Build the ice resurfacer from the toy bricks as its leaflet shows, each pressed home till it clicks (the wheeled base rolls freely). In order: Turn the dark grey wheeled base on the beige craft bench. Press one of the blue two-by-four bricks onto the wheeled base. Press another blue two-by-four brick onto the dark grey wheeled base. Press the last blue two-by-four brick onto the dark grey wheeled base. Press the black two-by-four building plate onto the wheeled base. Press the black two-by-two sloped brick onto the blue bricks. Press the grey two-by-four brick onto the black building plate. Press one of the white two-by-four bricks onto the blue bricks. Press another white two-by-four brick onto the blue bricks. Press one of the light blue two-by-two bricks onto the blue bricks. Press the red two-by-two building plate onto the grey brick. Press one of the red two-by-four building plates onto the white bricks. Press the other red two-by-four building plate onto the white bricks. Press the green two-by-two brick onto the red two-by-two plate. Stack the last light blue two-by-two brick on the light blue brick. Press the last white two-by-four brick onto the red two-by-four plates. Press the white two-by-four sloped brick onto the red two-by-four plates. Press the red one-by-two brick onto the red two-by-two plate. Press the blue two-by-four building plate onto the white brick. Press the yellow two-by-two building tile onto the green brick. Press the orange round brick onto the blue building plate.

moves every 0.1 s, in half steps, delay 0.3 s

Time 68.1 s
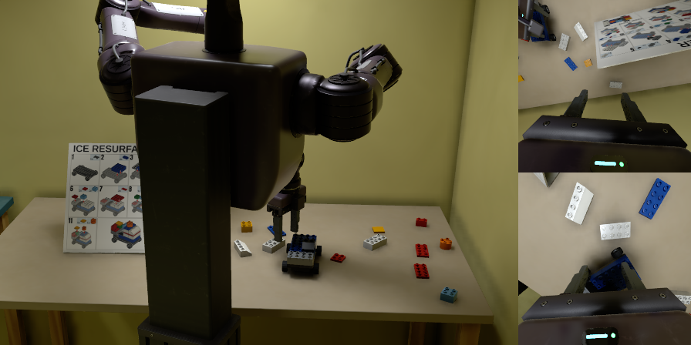C521 R520697640500600500562500579061e564579605 L474638694501600500405501532062e418553647

hold
L503498494
L506498495
hold
L502498496
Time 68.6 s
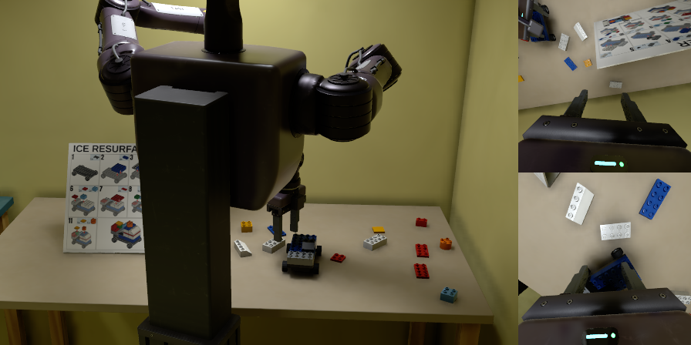C521 R519697640500600500562500579061e564579605 L474639694501600500405501532062e418553647

hold
hold
R502498496 B501501500
B506507500
B515518500
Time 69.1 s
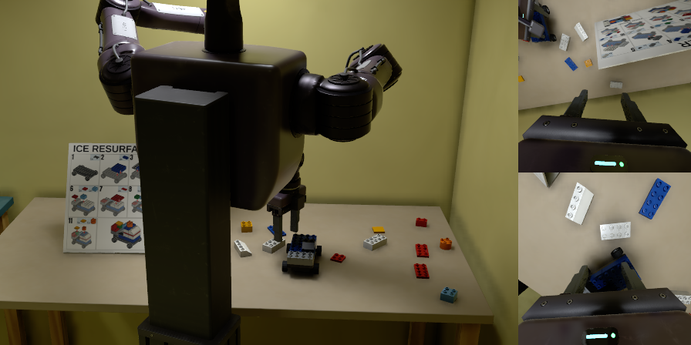C521 R520697640500600500562500578061e564579605 L475639693500600500405500532062e418553647

B523527500
B525529501
L493504507 B519522501
B509510500
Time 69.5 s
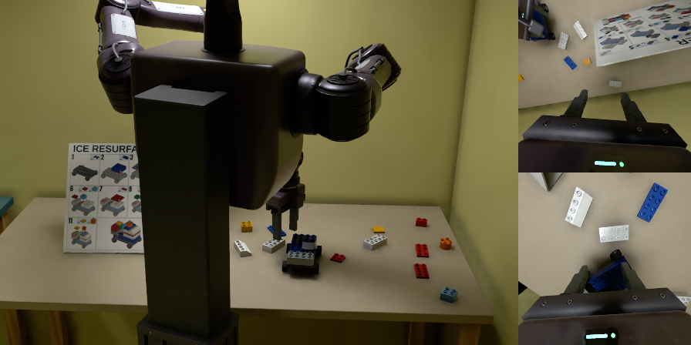C521 R518697643500600501562500578061e562579609 L474637696500600501405500532062e416553651

hold
hold
L508492485501500501500
hold
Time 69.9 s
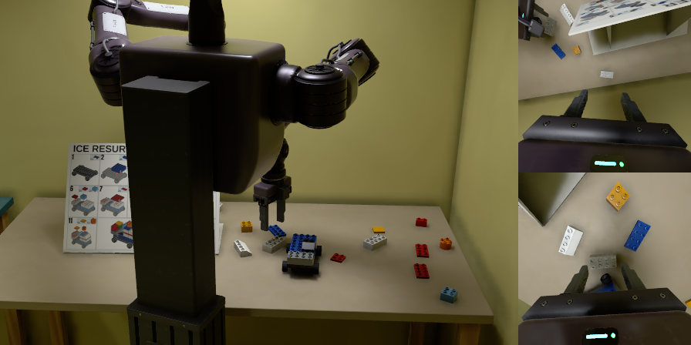C521 R511698658501600499562500579061e557579620 L465640712501600499405501531062e410553662

hold
hold
hold
hold
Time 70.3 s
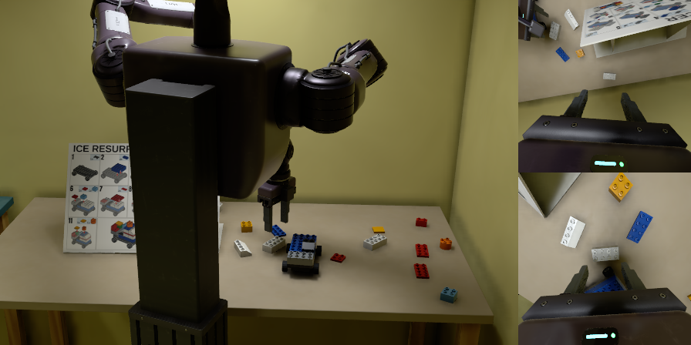C521 R513697653500600501562500578061e558579619 L469637706500600500405500532062e411553661

hold
R502516496
R499534499
R499542499 L499502501
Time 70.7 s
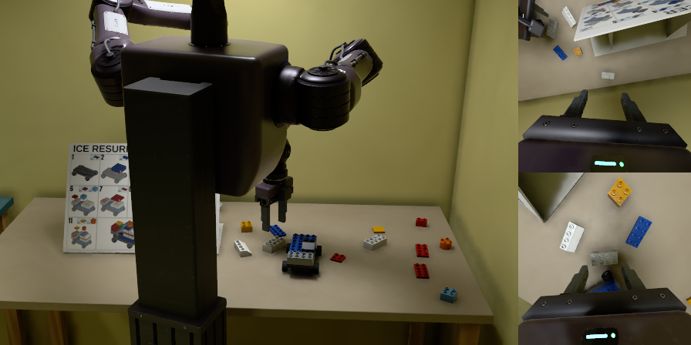C521 R512697655500600500562500579061e557578620 L467639709500600500405500532062e411553662

R501542499e494540500
R502534496e500540497
R502524496e502534496
R503512497e499518499
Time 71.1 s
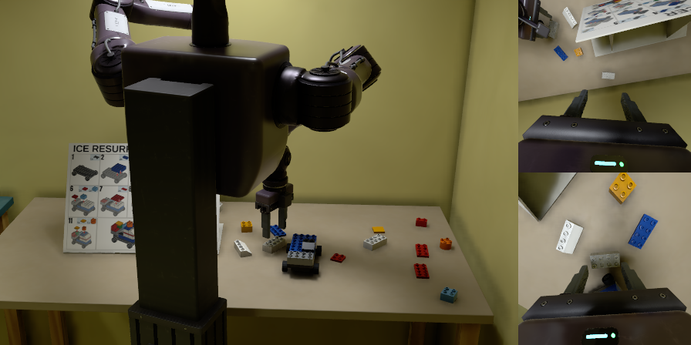C521 R512702654500600500562500578061e556583620 L468638708500600500405500532062e411553662

hold
hold
R500498497500500500482
hold
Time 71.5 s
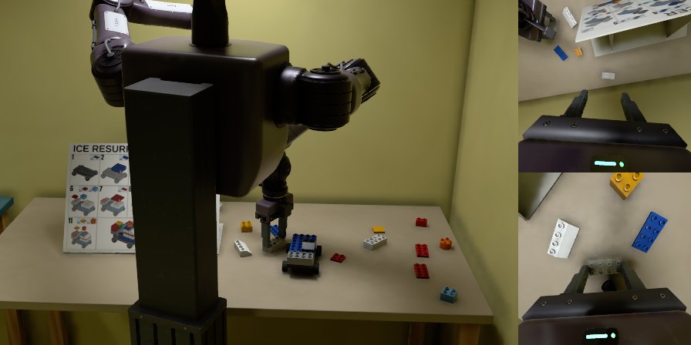C521 R512709654500600500562500578061e556589620 L468638708500600500405500532062e411553662

hold
hold
hold
hold
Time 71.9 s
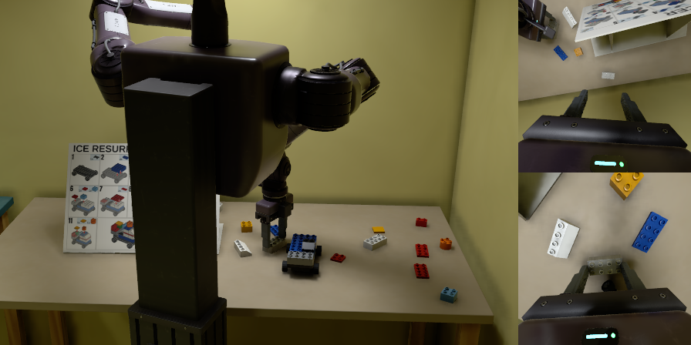C521 R512709654500600500562500578060e556589620 L467638708500600500405500532062e411553662

hold
R501500499
R500500500
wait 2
R502470496 L500530500
R505442493500502500500 L500564506
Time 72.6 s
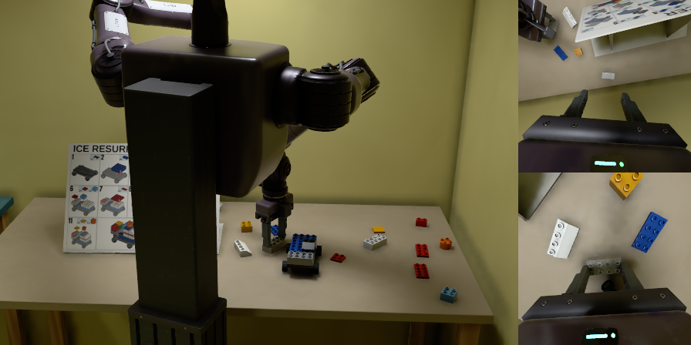C521 R512709655500600500562500578057e556589620 L467638708500600500405500532062e411553662

R516432485500518500500 L498590510
R530436473500540500500 L498602513e523548519
R540450464500564500500 L498608513
R547466457500582500500 L499608511e522572518
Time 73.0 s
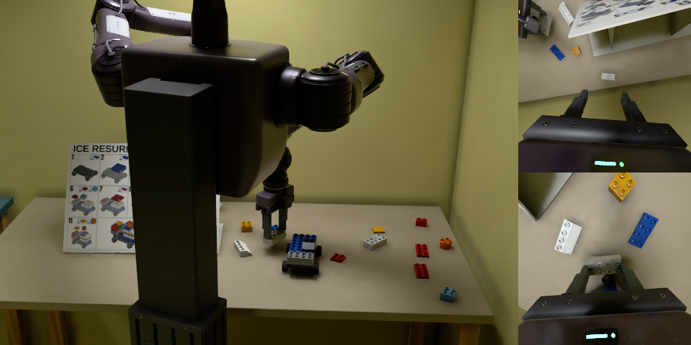C521 R513701654500600500564500577057e558585619 L467648710500600500405500532062e412557663

R552478453500590500500 L498608510e525576515
R552482453500588500500 L497608511e532570511
R544488460499574501500 L497608514e543566509
R534494469500556500500 L498604513e545570502
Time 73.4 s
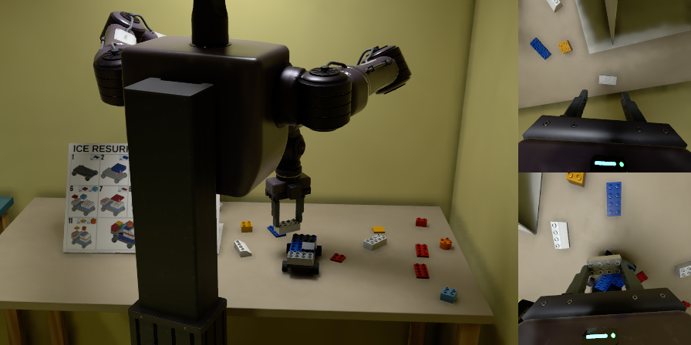C521 R522691646500600501594500534057e572580613 L467673713500600499405500532062e416570667

R519498482500530500500 L498588510e538570497
R505498493 L498566507e533556494
L497534503e521534497
R499498499 L499508499
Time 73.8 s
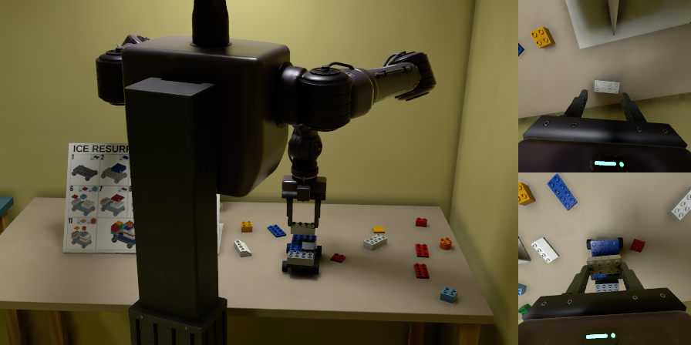C521 R530689639500600500599500487057e583582603 L466694716500600499405500532062e423584669

hold
hold
hold
hold
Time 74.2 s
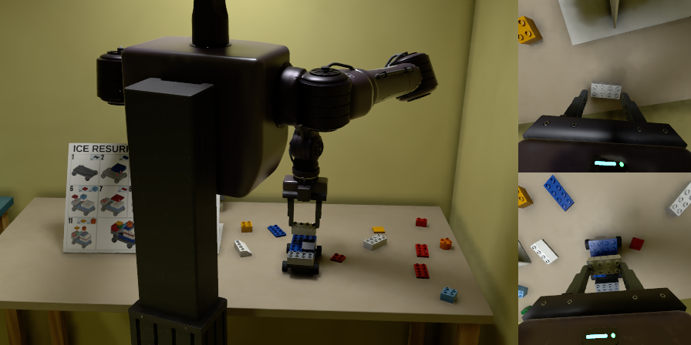C521 R531689638500600500599500483057e584582602 L466703717500600500405500532062e426592668

hold
hold
L497498497
L496498498
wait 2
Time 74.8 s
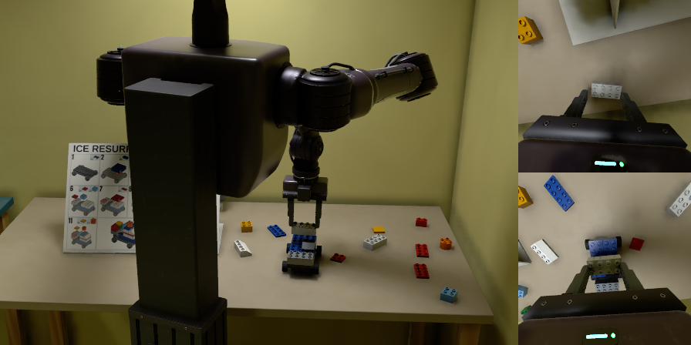C521 R531689638500600500599500484057e584582602 L466703717500600500405500532062e426592668

hold
R499506496 L500510497
R499514493 L499524499
R498522491 L499526499500502500500
R499524493 L499520499501502501482
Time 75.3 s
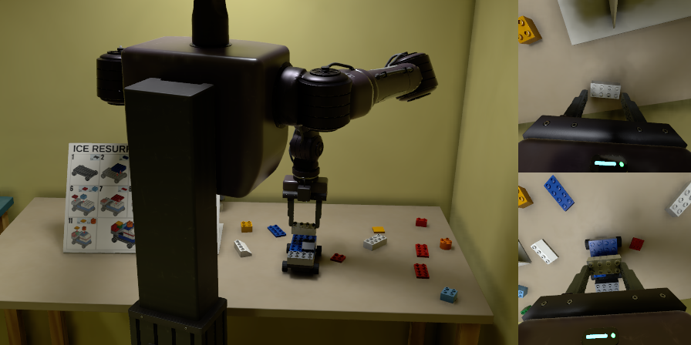C521 R531689638500600500599500484057e584582602 L466703718500600500405500532062e426592668

R500518494 L500510497
R499510496 L502500496501500499500
R500506497
R503502497
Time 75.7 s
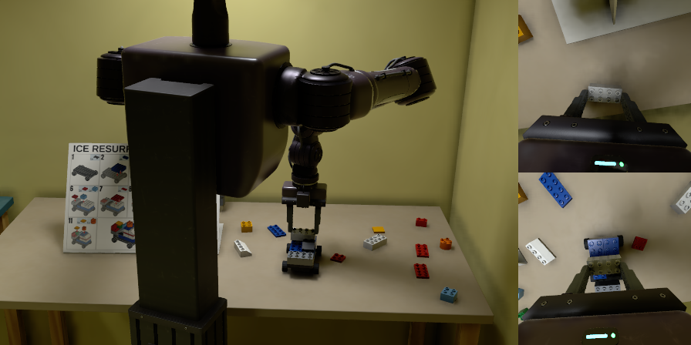C521 R530693637500600500599500484057e583585603 L465708718500600500405500532062e429596667

R503500497
R504502496
R503508497
R501516499
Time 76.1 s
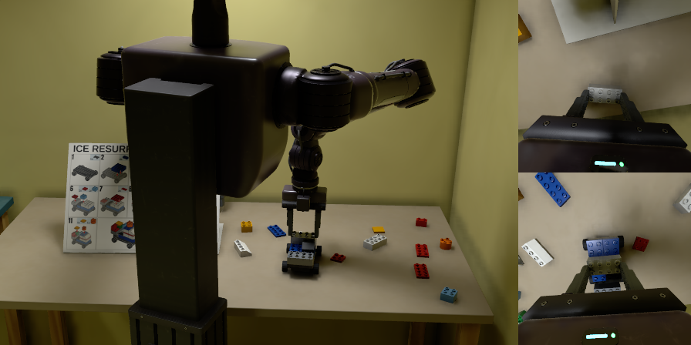C521 R531695637500600500599500484057e583586603 L466709718500600500405500533057e428596667

R500524497499500499500
R500530494
hold
hold
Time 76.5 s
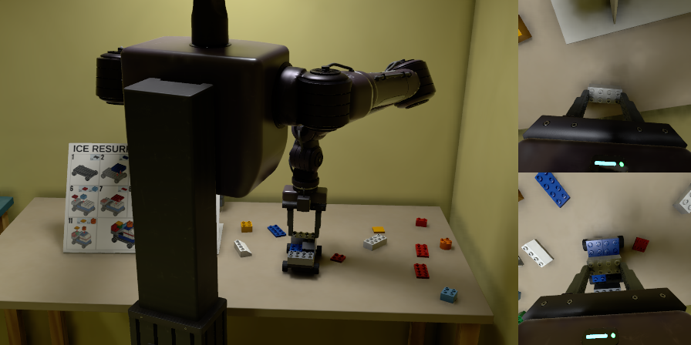C521 R531696638500600501599500484057e583586603 L465709718501600500405500532057e428596667

R500512494
R500502494
R500500494
hold
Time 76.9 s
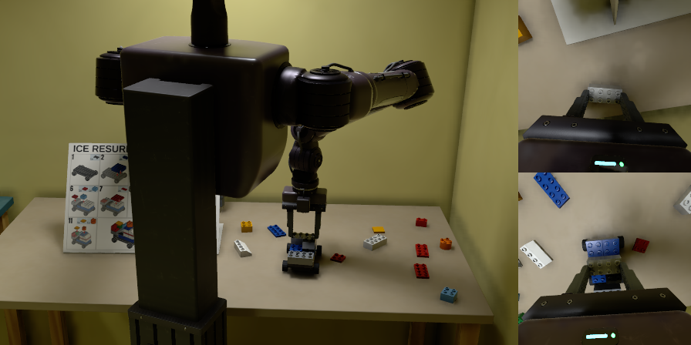C521 R531696638500600501599500484057e583587603 L465709718500600500405500533057e429596667

hold
hold
hold
hold
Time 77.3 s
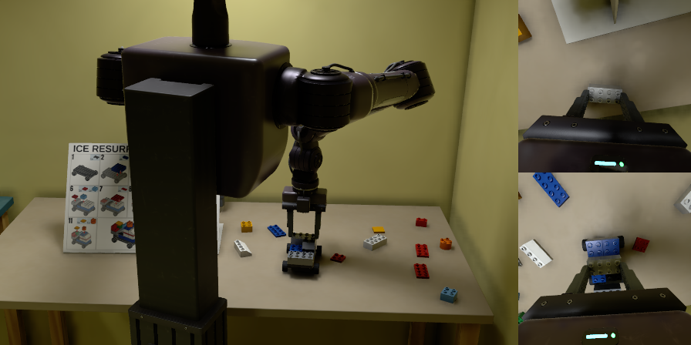C521 R531696637500600500599500484057e583587603 L466709718500600500405500532057e429596667

hold
R500498497500500500510
hold
hold
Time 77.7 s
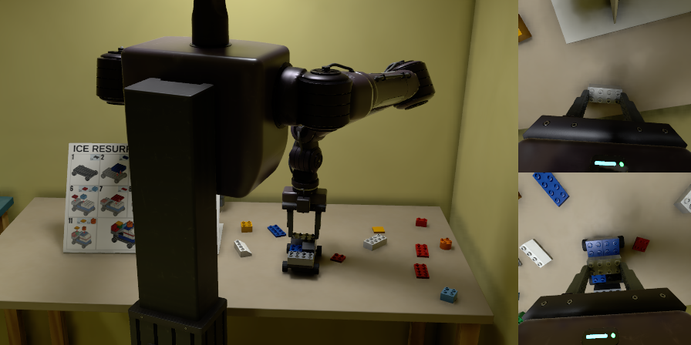C521 R531696637500600500599500484057e583587603 L466709718500600500405500532057e428596667

hold
hold
R501494499 L500496497
R503472497 L510480493500508500500
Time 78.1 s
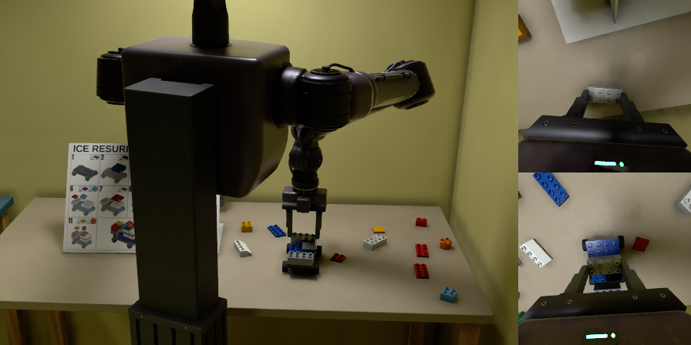C521 R531696637500600500599500484061e583587603 L466709718500600500405500533057e428596667

R509454492500502500463e512466492 L527462488500522500500
R537464475500506500500e530468470 L560462477500548500500
R567484458500508500500 L591474466500574500500
R586502449500510500500 L611480461501586501500e582500492
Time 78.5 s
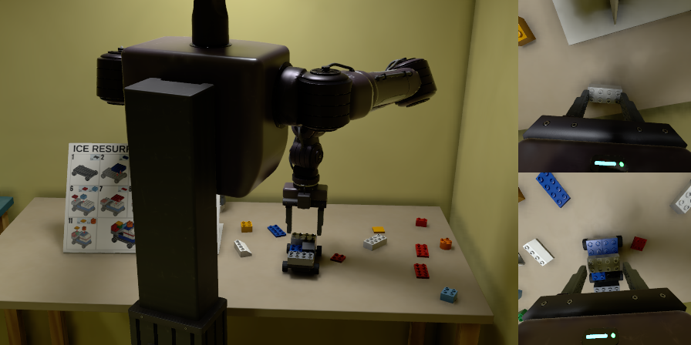C521 R531692637500600500599500483067e584585603 L467706717501600500407500537057e428595668

R589514446500512500500 L614482461501588501500e584510485
R587516447500512500500 L611482461500588500500e590506480
R584516447500512500500e544518409 L607482459500588500500e595504473
R584516447500512500500e537520404 L598480453500588500500e582506468
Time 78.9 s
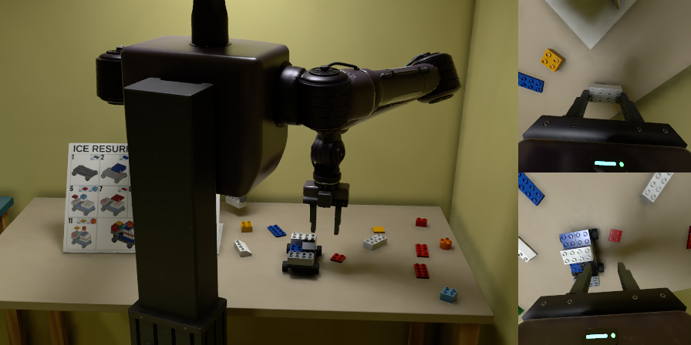C521 R544689630500600500597500478048e593580591 L485701712501600500435500576057e439591667

R586516446500512500500e527512411 L589480443501590499500e568500473
R584516447500512500500e518514410 L573482428501590499500e546492482
R584516447499512499500e512514416 L556482413500590500500e529484487
R583516449500512497500e505506425 L541482403500590500500e522470494
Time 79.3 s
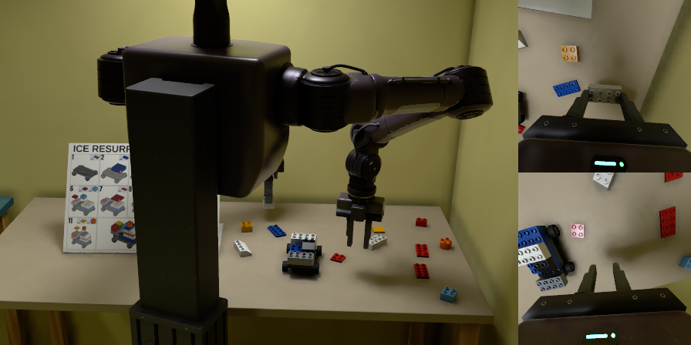C521 R563693618500600500595500469030e603583571 L509698703500600500497500600057e456591663

R584514450501512499500 L530482394499590499500
R583516449500512500500 L525482388499588499500
R583516449500512500500 L525482385500588500500
R586514449500512500500 L525484388500588500500e532476482
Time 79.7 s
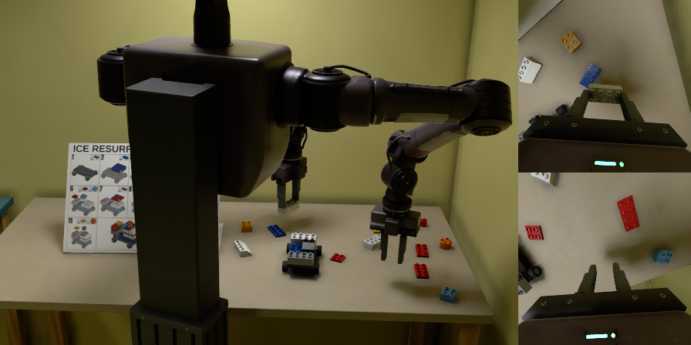C521 R585698605500600500591500459030e606585551 L524693682500600500569500573057e463585660

R584514450499512499500 L523484392499582501500e533484480
R568512459500510497500e495506474 L517488414499566501500e531496480
R548508470501508499500 L510496442500546500500e517506489
R523502484 L504498472499524499500e507510496
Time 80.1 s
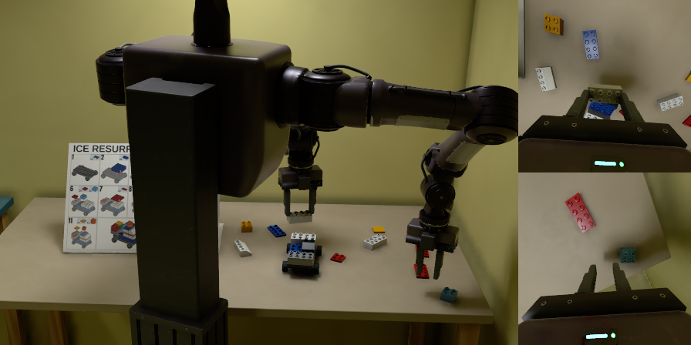C521 R605701594499600500587501451030e605584537 L530690657500600500599500513057e467578658

L499498490e504506499
hold
R497498500
hold
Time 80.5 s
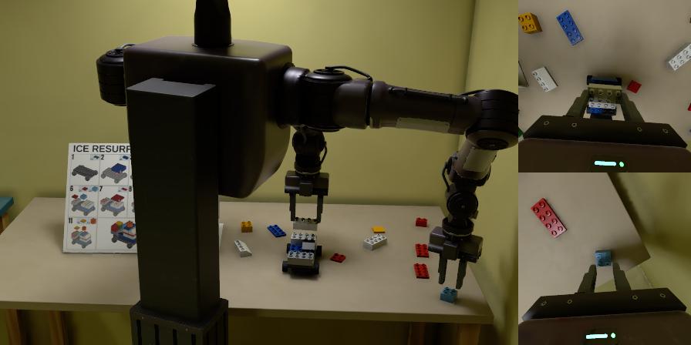C521 R614703588500600501585500447030e604585532 L533689646500600500599500484057e471577655

hold
hold
hold
hold
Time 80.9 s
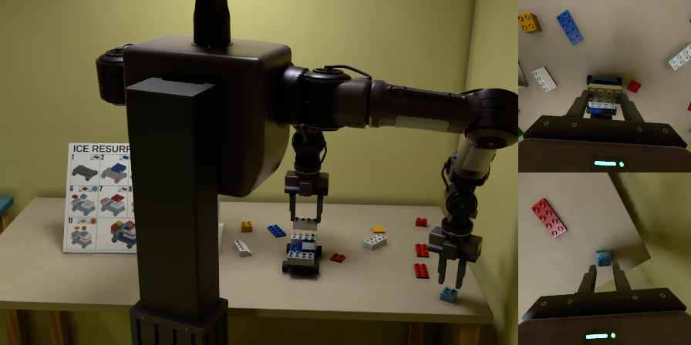C521 R614703589500600500585500447030e604585532 L533689646500600499599500484057e471578655

hold
R496498501 L496500501
R494498503
L496498501
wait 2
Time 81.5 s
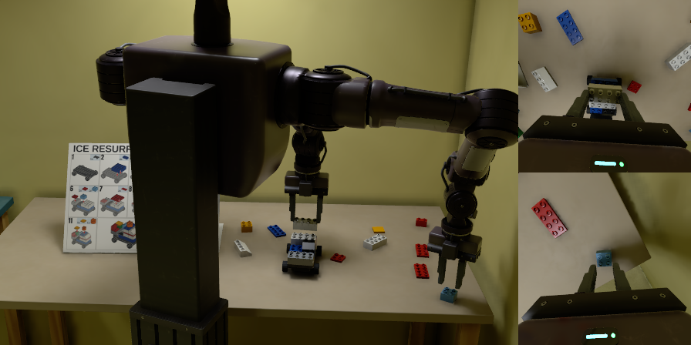C521 R614703589500600500585500447030e604585533 L532689646500600499599500484057e471578655

R497510497500502500500 L497506497
R499524496 L496514496
R500526497 L496522496
R499520499499500499470 L496524496
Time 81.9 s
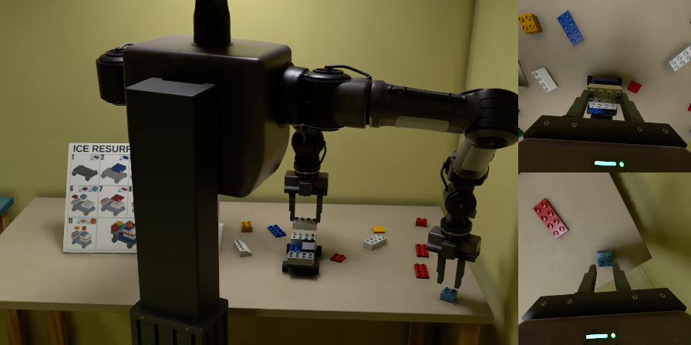C521 R613704589500600501585500447030e604585533 L532689646500600499599500484057e471578655

R497510500 L496518496
R499502499500500500500 L496510496501500499500
R499498499 L497504497
L499502499
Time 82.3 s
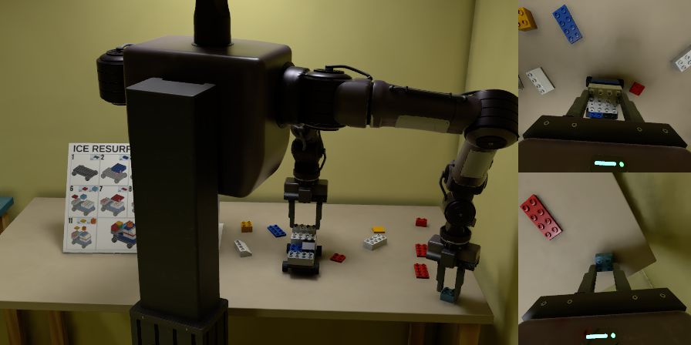C521 R614709589500600500584500446030e605586536 L532694646500600499599500484057e471581655

L501502499
L501502499
L500508500
L500516500e499524499
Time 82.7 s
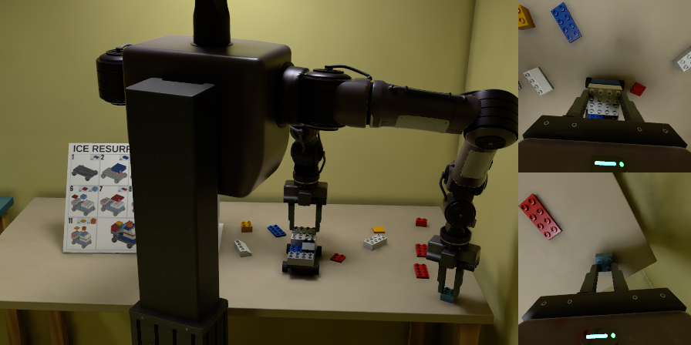C521 R614709589500600500584500446025e605586537 L532695645500600500599500484057e472582655

L499524499e499530499
L496530498e499530499
L497526500e503526497
L497524497
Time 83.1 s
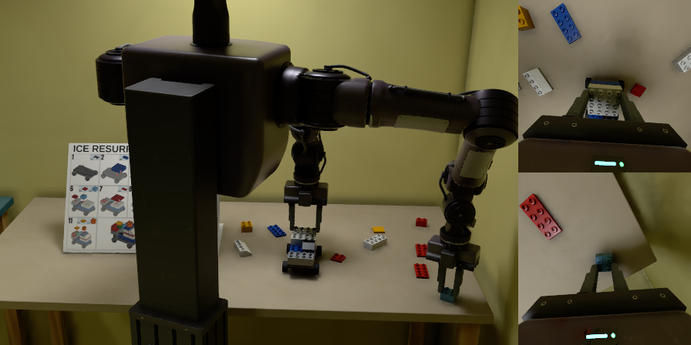C521 R613709589500600500584500446025e605586537 L532696645500600500599500484057e472583654

R499500501 L497514497
L496502496
L497500497
hold
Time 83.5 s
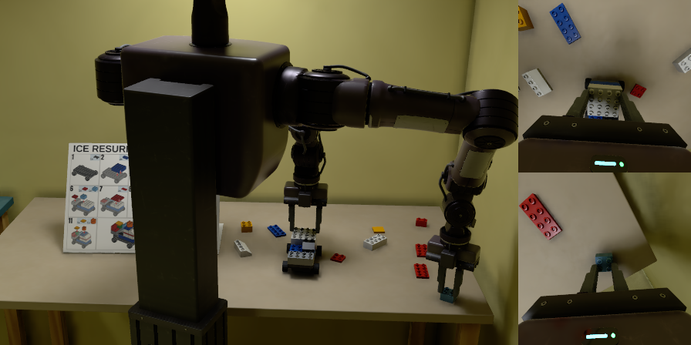C521 R613709589500600500584500446025e605586537 L532696646500600500599500484057e471585655

hold
hold
hold
hold
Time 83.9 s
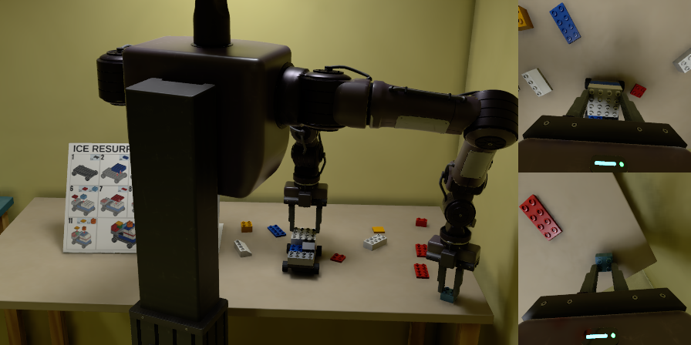C521 R614709589500600500584500446025e605586537 L532696646500600500599500484057e471585655

L499498499500500500510
hold
hold
hold
hold
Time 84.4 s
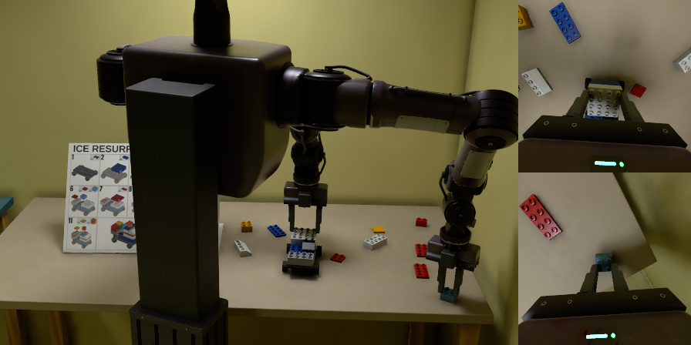C521 R614709589500600500584500446025e605586536 L532696645500600500599500484057e471585655

R496496498 L496494498
R489478502 L496472501
R474460510500498500500 L495456510
R444462524500492500500 L491472543
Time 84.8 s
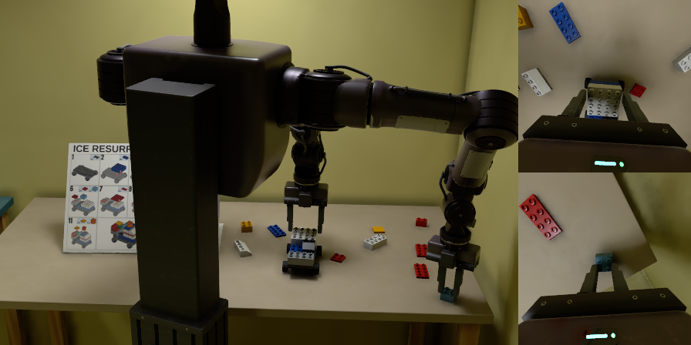C521 R614709589500600500584500446025e605586536 L532696645500600500599500484067e471585655

R416472536500488500500 L488500573
R405478541500488500500 L486522591
R405480541500488500500 L486532591
R405480541500488500500 L490528575
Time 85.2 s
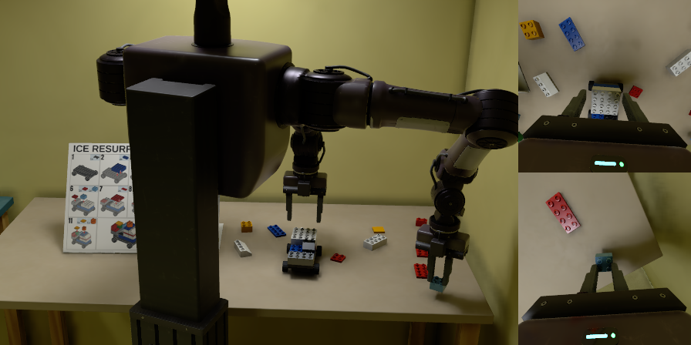C521 R605702592500600500586500449025e605585534 L531690652500600500599500484067e469581657

R405478538500488500500e503504568 L493518552
R404478537500488500500e502498577 L495508527
R405478538500488500500e496504582
R403478540500488500500e492506586
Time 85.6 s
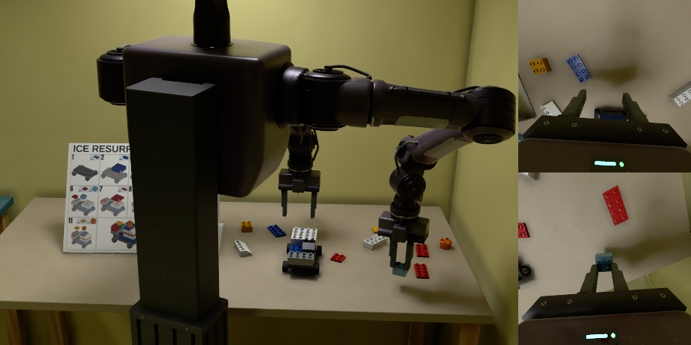C521 R584698602500600500591500458025e606586543 L529697670500600500599500484067e467585657

R405480541500486500500
R405480541500486500500
R403478540499488501500
R406478540500488500500
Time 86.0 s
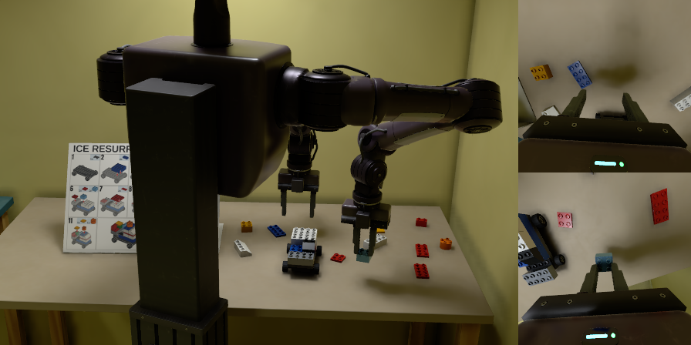C521 R563693611501600500594499466025e605587560 L529697672500600500599500484067e468586657

R406478540501488501500
R405480538501488501500e446500590
R409482537500488500500
R432498530500492500500
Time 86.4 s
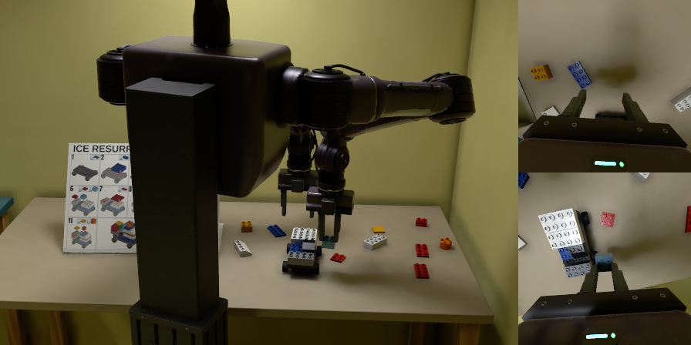C521 R543689620500600500597500476025e599589581 L529698672500600500599500484067e468586657

R458516517500496500500
R483514505
R496504498
hold
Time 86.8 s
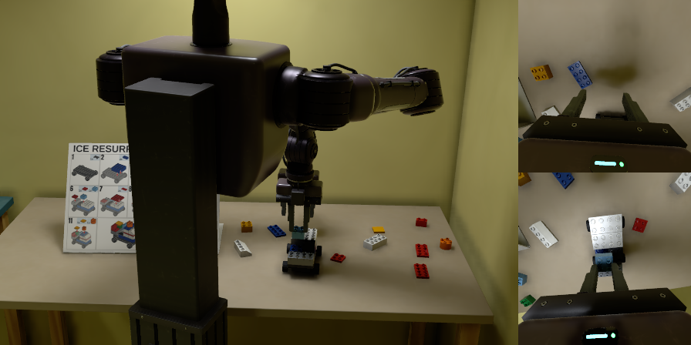C521 R526688628500600500599500483025e587589598 L529697672500600500599500484067e468586657

hold
hold
hold
hold
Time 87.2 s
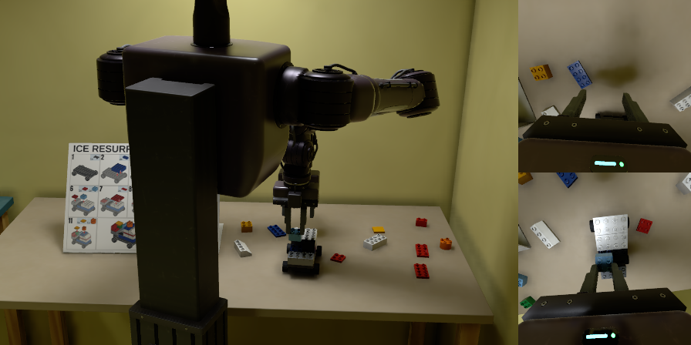C521 R525689628500600500599500483025e585591600 L529697672500600500599500484067e468586657

R499500499
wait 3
R499506499500498500500
R499514499
R500522500
R500524503
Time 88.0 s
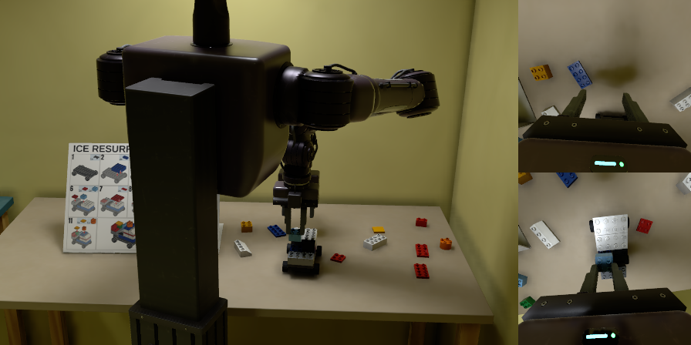C521 R525689628500600500599500483025e586591600 L529697672500600500599500484067e468586657

R500518500
R499510499
R499504499
R500502500
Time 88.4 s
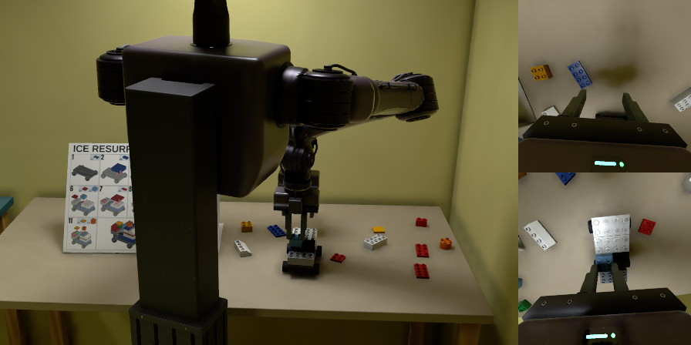C521 R525694628500600500599500484025e585593600 L529697672500600500599500484067e468586657

R501500499
R503502497
R500508497
R500514497
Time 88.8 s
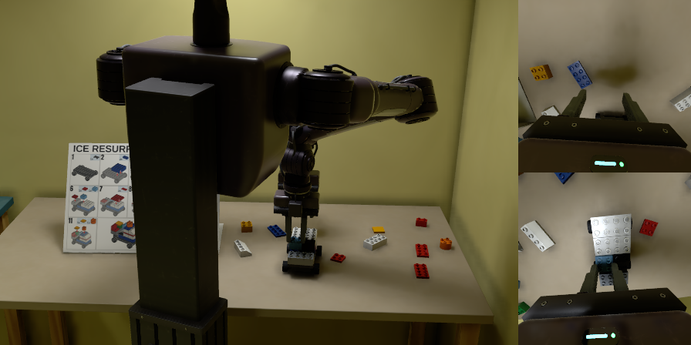C521 R525695629500600500599500484025e585594600 L529697672500600500599500484067e468586657

R499518499
R497520497
hold
hold
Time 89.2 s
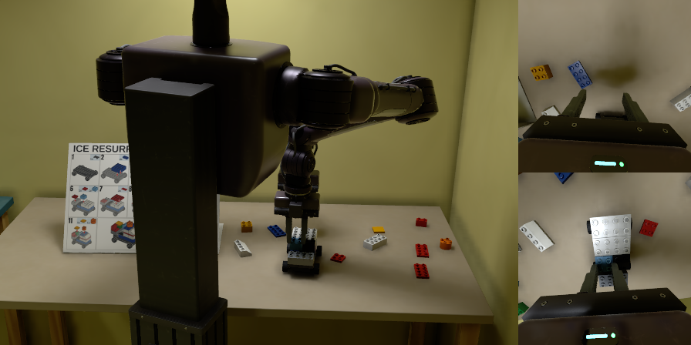C521 R525696628500600500599500485025e585595600 L529697672500600500599500484067e468586657

R499510496
R499502496
R499500496
hold
